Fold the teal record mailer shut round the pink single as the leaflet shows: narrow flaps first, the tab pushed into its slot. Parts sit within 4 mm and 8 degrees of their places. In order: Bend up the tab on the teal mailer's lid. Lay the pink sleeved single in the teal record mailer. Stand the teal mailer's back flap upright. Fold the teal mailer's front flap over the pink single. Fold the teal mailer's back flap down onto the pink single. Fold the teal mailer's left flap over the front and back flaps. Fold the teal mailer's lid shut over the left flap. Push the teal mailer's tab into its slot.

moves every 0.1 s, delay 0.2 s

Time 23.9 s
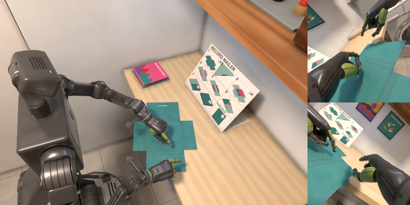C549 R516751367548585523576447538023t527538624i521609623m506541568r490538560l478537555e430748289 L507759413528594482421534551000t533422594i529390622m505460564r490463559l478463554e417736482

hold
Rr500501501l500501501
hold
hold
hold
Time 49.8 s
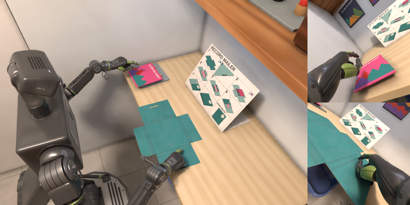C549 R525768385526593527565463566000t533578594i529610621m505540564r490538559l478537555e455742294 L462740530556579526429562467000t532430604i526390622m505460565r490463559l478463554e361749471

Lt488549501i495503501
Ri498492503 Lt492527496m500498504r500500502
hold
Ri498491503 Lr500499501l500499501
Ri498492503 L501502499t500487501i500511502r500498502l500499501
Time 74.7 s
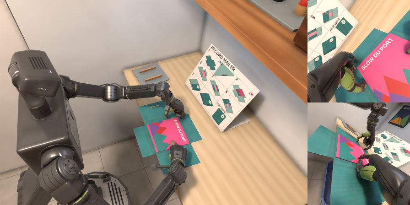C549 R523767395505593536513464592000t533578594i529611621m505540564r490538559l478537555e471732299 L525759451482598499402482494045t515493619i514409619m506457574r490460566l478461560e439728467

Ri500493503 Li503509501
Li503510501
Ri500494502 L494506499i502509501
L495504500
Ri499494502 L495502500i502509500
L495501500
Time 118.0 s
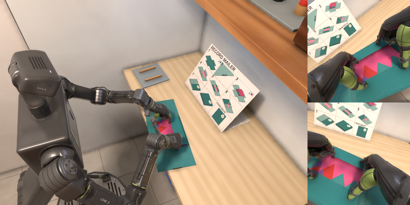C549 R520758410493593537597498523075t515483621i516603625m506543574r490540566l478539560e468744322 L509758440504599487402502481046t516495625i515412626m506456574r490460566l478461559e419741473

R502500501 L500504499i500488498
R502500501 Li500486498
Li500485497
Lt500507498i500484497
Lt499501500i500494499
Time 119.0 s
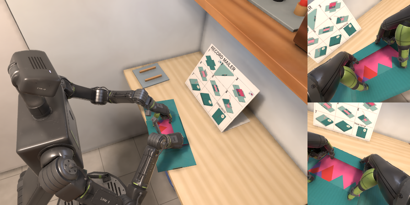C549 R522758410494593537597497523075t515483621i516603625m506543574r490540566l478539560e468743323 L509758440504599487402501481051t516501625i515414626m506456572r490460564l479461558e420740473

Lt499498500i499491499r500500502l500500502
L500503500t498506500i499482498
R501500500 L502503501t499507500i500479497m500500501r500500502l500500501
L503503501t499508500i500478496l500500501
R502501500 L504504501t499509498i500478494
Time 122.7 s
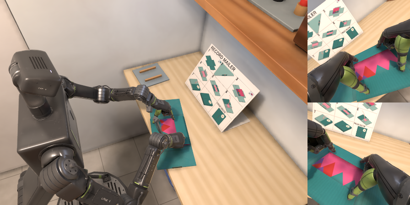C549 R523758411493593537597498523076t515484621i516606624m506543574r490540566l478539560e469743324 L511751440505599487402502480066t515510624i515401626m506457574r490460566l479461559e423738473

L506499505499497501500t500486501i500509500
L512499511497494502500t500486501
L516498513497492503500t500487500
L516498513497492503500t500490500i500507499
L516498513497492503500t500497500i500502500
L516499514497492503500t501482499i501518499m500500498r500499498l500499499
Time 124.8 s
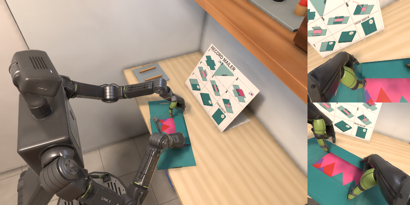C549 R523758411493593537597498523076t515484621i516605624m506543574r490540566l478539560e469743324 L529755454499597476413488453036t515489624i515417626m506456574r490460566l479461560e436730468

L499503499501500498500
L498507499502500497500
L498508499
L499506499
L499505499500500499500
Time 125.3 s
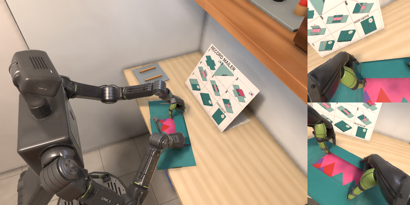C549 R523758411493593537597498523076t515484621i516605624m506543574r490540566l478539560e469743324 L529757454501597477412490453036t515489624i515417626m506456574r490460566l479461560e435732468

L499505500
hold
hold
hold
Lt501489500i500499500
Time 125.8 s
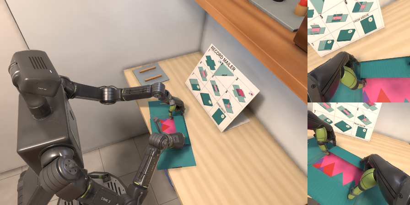C549 R523758411493593537597498523076t515484621i516605624m506543574r490540566l478539560e469743324 L530759454503597478412492453036t515489624i515418625m506456574r490460566l479461560e434733467

hold
L498503499t501491500
Lt502491500
Lt502489499
hold
Lt502491499i500501500
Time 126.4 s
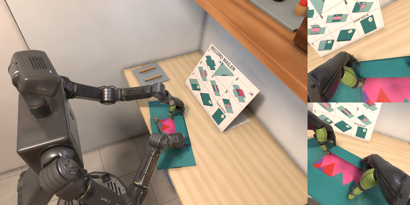C549 R523758411493593537597498523076t515484621i516605624m506543574r490540566l478539560e469743324 L530759454504597478412493453030t515482625i515417625m506456574r490460566l479461560e434733467

hold
Lt502493499
hold
hold
L499503500t502485499
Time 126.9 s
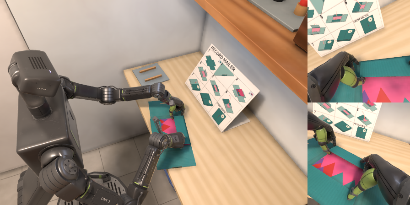C549 R523758411494593537597497523076t515484621i516606624m506543574r490540566l478539560e469743324 L529759454504597478412493453027t516479625i515417625m506456574r490460566l479461560e434733467

hold
hold
hold
Lt502490499
Li499500500
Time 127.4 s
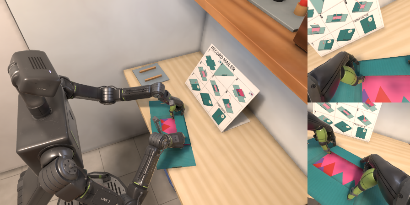C549 R523758411494593537597497523077t515484621i516607623m506543574r490540566l478539560e469743324 L529759454503597478412492453023t516475626i515417625m506456574r490460566l479461560e434733467

Ri500498501 Li500499500
hold
Lt502491499
hold
Lt502492499
Lt502489498i500501500
Lt499507500i499500500
Lt497523498i500499500
L500504500t497529497i500499500
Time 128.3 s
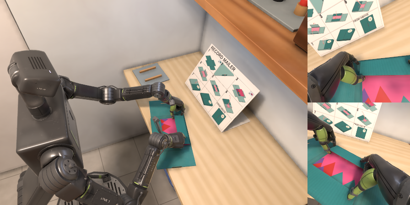C549 R523758411494593537597497523077t515484621i516608623m506543574r490540566l478539560e469743324 L529759454502597477412491453022t516474626i515417625m506456574r490460566l479461560e434733467

Lt498527496i500499500
Lt499511498
Lt500498500
Lt500492501
Ri500499500 Lt500493501
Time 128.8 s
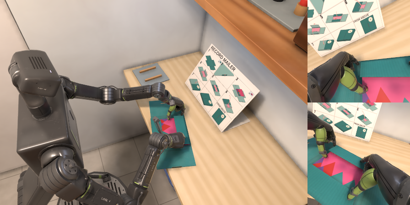C549 R523758411493593537597498523076t515484621i516606624m506543574r490540566l478539560e469743324 L530759454503597478412492453051t513504623i515419625m506456574r490460566l479461560e434733467

hold
Lt500498501
hold
hold
hold
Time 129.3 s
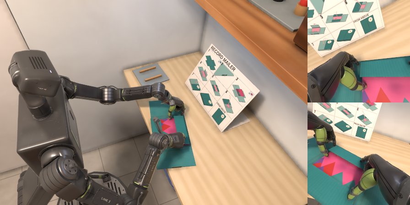C549 R523758411493593537597498523077t515484621i516607623m506543574r490540566l478539560e469743324 L530759454504597478412493453042t513495625i515419625m506456574r490460566l479461560e434733467

L499502499496496507500
L500502498493492512500
L500503498494494510500
hold
L497505499
hold
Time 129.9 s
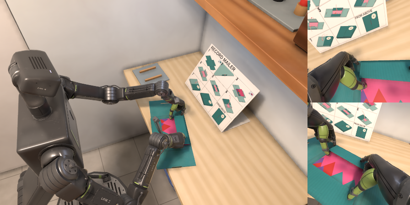C549 R523758411493593537597498523077t515483621i516607623m506543574r490540566l478539560e469743324 L530758454496596472417482447043t513495625i515418625m506456574r490460566l479461560e438730465

Lt501495499
Lt502484499
Lt502485500
hold
hold
Lt500494499
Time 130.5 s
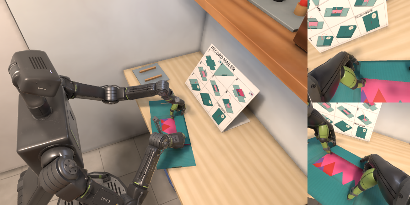C549 R523758411493593537597498523077t515483621i516607623m506543574r490540566l478539560e469743324 L530758454496596472417481447031t515483624i515418625m506456574r490460566l479461560e438730465

Lt499491498
Lt500489497
Lt500489497
Lt501493499
Lt501498500
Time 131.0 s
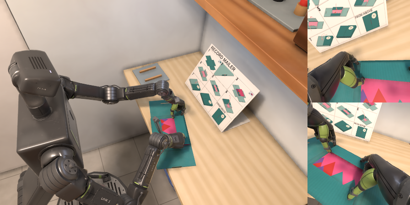C549 R523758411493593537597498523077t515484621i516606623m506543574r490540566l478539560e469743324 L530758454496596472417481447025t514477624i515417625m506456574r490460566l479461560e438730465

hold
hold
Lt498513501
Lt497522500
Lt496523500
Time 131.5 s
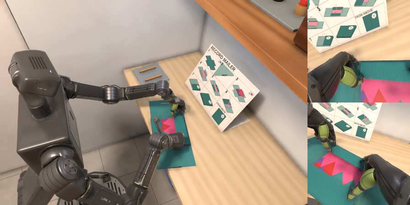C549 R523758411493593537597498523076t515484621i516606623m506543574r490540566l478539560e469743324 L530758454496596472417481447020t514473623i515417625m506456574r490460566l479461560e438729465

Lt498512499
Lt500498500
Lt501491500
Lt501490500
hold
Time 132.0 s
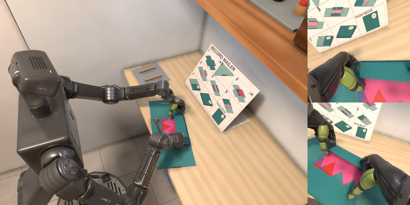C549 R523758411493593537597498523076t515484621i516606623m506543574r490540566l478539560e469743324 L530758454496596472417481447040t511492623i515418625m506456574r490460566l479461560e438729465

hold
hold
hold
L497506499501500500500
L496507498502500498500
hold
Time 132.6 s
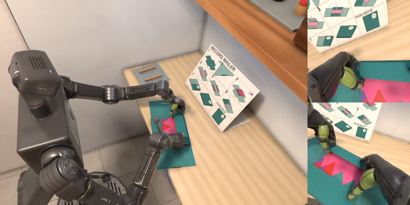C549 R523758411493593537597498523076t515484621i516606623m506543574r490540566l478539560e469743324 L530758454496596472417481447031t512484623i515418625m506456574r490460566l479461560e438730465

L497506499500500500500
hold
hold
L497505499499500503500
L498504499498500504500
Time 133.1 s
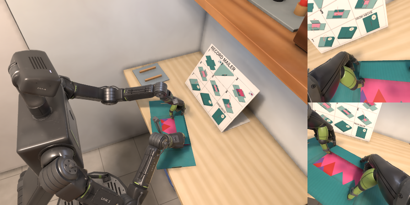C549 R523758411493593537597498523076t515484621i516606623m506543574r490540566l478539560e469743324 L530758454500597475416487447031t512484623i515418625m506456574r490460566l479461560e436731466

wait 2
L497505499
hold
Lt502495501
Lt502494501
hold
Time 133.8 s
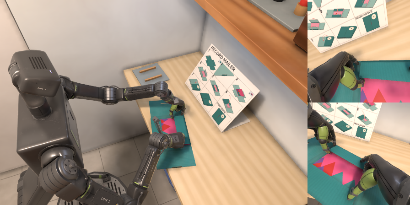C549 R523758411493593537597498523076t515484621i516606623m506543574r490540566l478539560e469743324 L530758454499597474417484447031t512484623i515417625m506456574r490460566l479461560e437731465

Lt501494501
Lt502491500
Lt503488500
Lt504487499
Lt505486498
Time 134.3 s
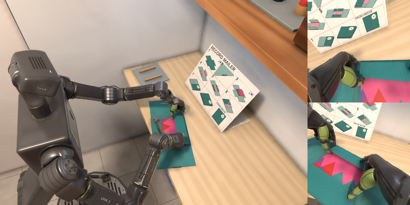C549 R523758411493593537597498523076t515484621i516606623m506543574r490540566l478539560e469743324 L530758453499597474417484447027t513479625i515416625m506456574r490460566l479461560e437731465

Lt505487496
hold
hold
hold
hold
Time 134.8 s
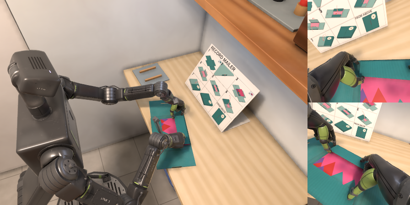C549 R523758411493593537597498523077t515484621i516607623m506543574r490540566l478539560e469743324 L530758453498597474417484447025t514476624i515415625m506456574r490460566l479461560e437731465

hold
hold
R500500500
R501499500
hold
R501499500
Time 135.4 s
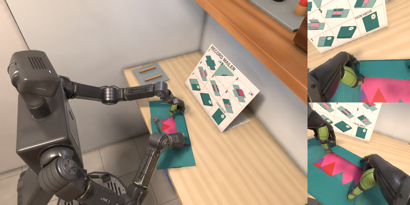C549 R523758411493593537597497523077t515484621i516608623m506543574r490540566l478539560e469743324 L530758453498597474417484447024t515476624i515415625m506456574r490460566l479461560e437731465

hold
R500499500
hold
hold
hold
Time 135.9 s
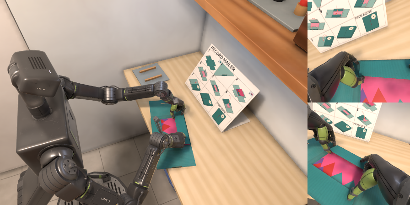C549 R523758410493593537597498523077t515483621i516607623m506543574r490540566l478539560e470742324 L530758453498597474417484447024t515475624i515415625m506456574r490460566l479461560e437731465

hold
R501500500
hold
hold
hold
L500506500500499501500
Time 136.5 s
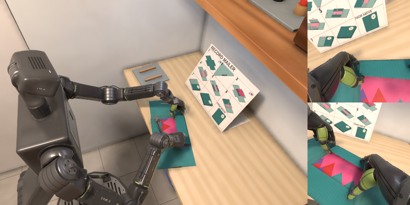C549 R524757411493593537597498523077t515483621i516606623m506543574r490540566l478539560e470742324 L530758453498596474417484447024t515475624i515415625m506456574r490460566l479461560e437731465

L500506500501499499500
hold
hold
hold
Lt502492501
Lt502491501
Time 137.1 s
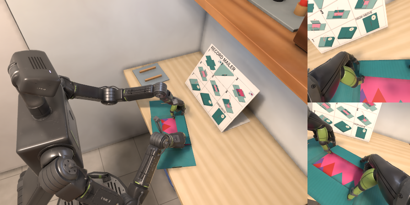C549 R524758411493593537597498523077t515483621i516606623m506543574r490540566l478539560e470742324 L530758453501597475416487447023t515475624i515416625m506456574r490460566l479461560e436732465

hold
hold
Lt503491499
Lt503491500
hold
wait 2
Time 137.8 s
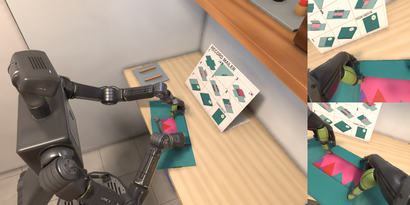C549 R524758411493593537597498523076t515483621i516606623m506543574r490540566l478539560e470742324 L530758453501597475416487447024t514475627i515416625m506456574r490460566l479461560e436732465

hold
L499505501498500504500
L499504501496500507500
hold
hold
hold
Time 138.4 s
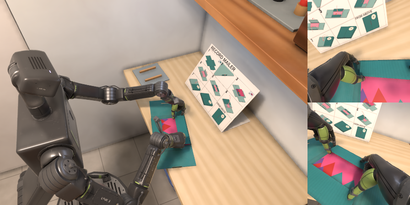C549 R524758410493593537597498523076t515483621i516606623m506543574r490540566l478539560e470742324 L530758454497596473417483447023t514475627i515416625m506456574r490460566l479461560e438730465

Lt503482496
Lt505471491
Lt506471492
Lt506475493
Lt505483495i499504500
Lt504487496
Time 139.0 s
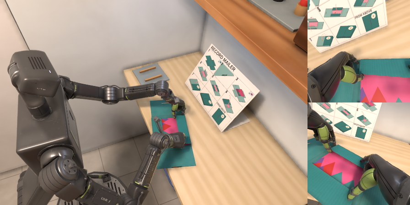C549 R524757410493593537597498523077t515483621i517607623m506543574r490540566l478539560e470742324 L530758453496596472417482448015t515466625i515413625m506456574r490460566l479461560e438730465

Lt503489496i499503500
hold
hold
hold
Lt498517500i500501500
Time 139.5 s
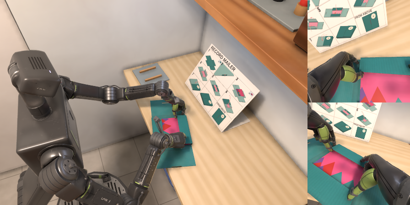C549 R524757410493593537597498523078t515483621i516608623m506543574r490540566l478539560e470742324 L530758453496596472417482448011t517462625i515414625m506456574r490460566l479461560e438730465

Lt499520499i500501500
Lt499520499i500499500
Lt499516498i500499500
Lt499504500
Lt500498500
Lt500495501
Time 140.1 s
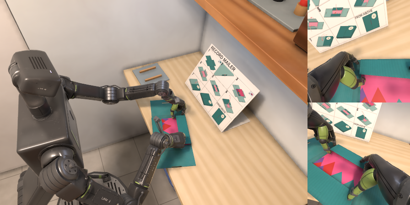C549 R524758411493593537597498523076t515483621i517605624m506543574r490540566l478539560e470742324 L530758454497596472417482447032t516483623i515416624m506456574r490460566l479461560e438730465

Lt500496501
hold
hold
hold
hold
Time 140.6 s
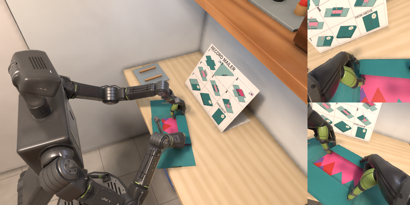C549 R524758410493593537597498523076t515483621i517605624m506543574r490540566l478539560e470742324 L530758454496596472417482447029t515480624i516415624m506456574r490460566l479461560e438730465

Li506512501
hold
hold
Li502507500
hold
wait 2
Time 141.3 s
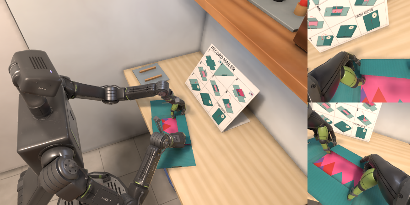C549 R524758411493593537597498523076t515483621i516605624m506543574r490540566l478539560e470742324 L530758454496596472417481447024t515480625i522426625m506456574r490460566l479461560e438730465

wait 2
L498501498
L498498499
L498496500
L498495501e502495504
L499495500
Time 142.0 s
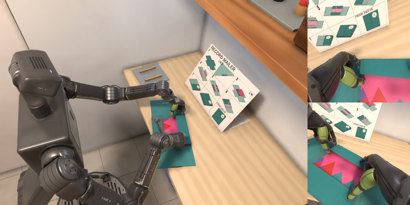C549 R524758411493593537597498523076t515483621i516605624m506543574r490540566l478539560e470742324 L530758454495596472417480447023t515480625i522427625m506456574r490460566l479461560e438730465

hold
hold
hold
L500498500t500509500i493489500
L501498500i492487500
L502498500500501499500
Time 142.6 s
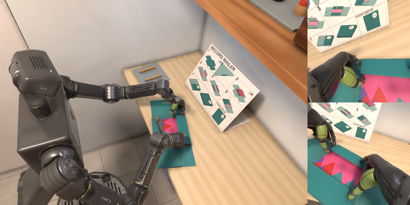C549 R524757411493593537597498523076t515483621i516605624m506543574r490540566l478539560e469742324 L530757454495596472418480447023t515480625i522427625m506456574r490460566l479461560e439728466

L503499500501501499500i497498500
L502499501i500502500
L502498500
L502498500500501499500
L502499500
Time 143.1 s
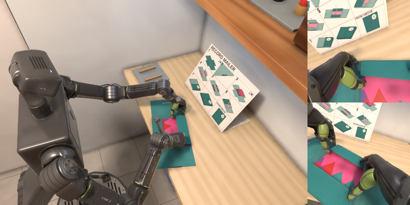C549 R524758410493593537597498523076t515483621i516605624m506543574r490540566l478539560e469742324 L531757454495596473417481448037t515489625i514416626m506456574r490460566l479461560e439728466

L501501501
L500501500
L499502499
L498503499
L499503500
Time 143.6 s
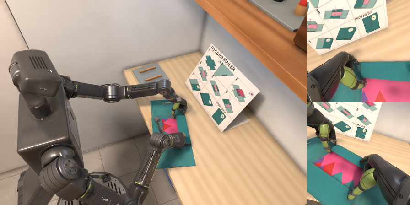C549 R524758411493593537597498523076t515483621i516605624m506543574r490540566l478539560e469742324 L533757455496596473416482449037t515489625i515417626m506456574r490460566l479461560e440727466

L499505500
L498506500
L498507499500500501500
hold
Li500498500
